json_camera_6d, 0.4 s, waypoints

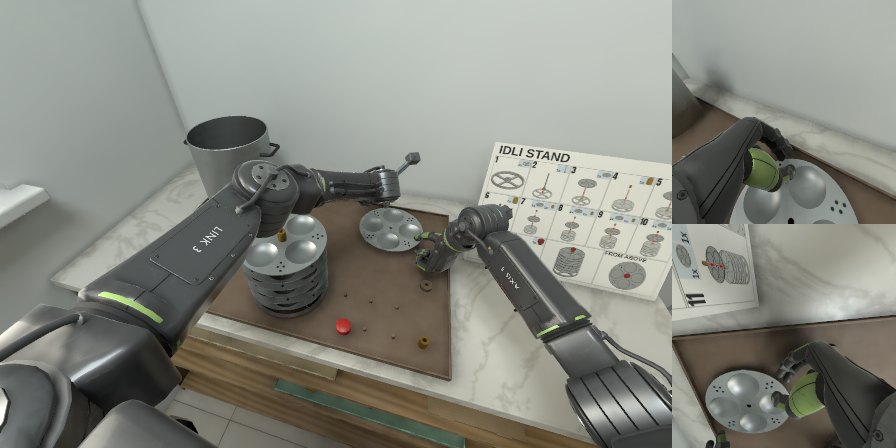R 213 54 718, -44 -19 88, 22 92 31, 19, tips 15 29 124, 23 64 125, 7 64 125, -10 40 66, -21 39 60. L 135 -64 829, 41 44 80, 56 57 -60, 12, tips 15 -34 124, 24 -60 125, 6 -60 125, -10 -40 66, -22 -39 59. Base. Camera 1441, 0 -73 -68
{"right": {"position": [0.213, 0.054, 0.718], "rotation": [0.869, -0.331, 0.367, 0.220, 0.925, 0.311], "gripper": 0.019, "thumb": [0.015, 0.029, 0.124], "index": [0.023, 0.064, 0.125], "middle": [0.007, 0.064, 0.125], "ring": [-0.010, 0.040, 0.066], "little": [-0.021, 0.039, 0.060]}, "left": {"position": [0.135, -0.064, 0.829], "rotation": [0.719, -0.695, 0.015, 0.562, 0.568, -0.602], "gripper": 0.012, "thumb": [0.015, -0.034, 0.124], "index": [0.024, -0.060, 0.125], "middle": [0.006, -0.060, 0.125], "ring": [-0.010, -0.040, 0.066], "little": [-0.022, -0.039, 0.059]}, "base": [0.000, 0.000, 0.000]}

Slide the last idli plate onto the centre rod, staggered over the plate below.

{"right": {"position": [0.213, 0.054, 0.718], "rotation": [0.864, -0.340, 0.371, 0.227, 0.922, 0.314], "gripper": 0.020, "thumb": [0.015, 0.029, 0.124], "index": [0.024, 0.064, 0.126], "middle": [0.007, 0.064, 0.124], "ring": [-0.010, 0.040, 0.066], "little": [-0.021, 0.039, 0.060]}, "left": {"position": [0.133, -0.059, 0.832], "rotation": [0.719, -0.695, 0.015, 0.562, 0.568, -0.601], "gripper": 0.013, "thumb": [0.015, -0.033, 0.124], "index": [0.024, -0.060, 0.125], "middle": [0.006, -0.060, 0.125], "ring": [-0.010, -0.040, 0.065], "little": [-0.021, -0.040, 0.059]}, "base": [0.000, 0.000, 0.000]}
